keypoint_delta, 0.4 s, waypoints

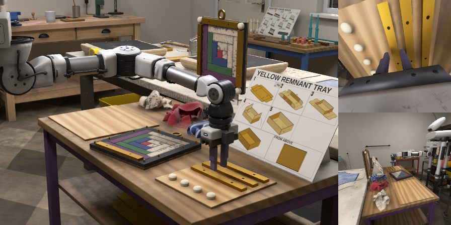R 150 585 1457, 0 100 0, 78 0 63, 30. Base. Camera 642, 0 28 96, 100 0 0

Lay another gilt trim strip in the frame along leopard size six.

R499533501499500502499500502 B500500500
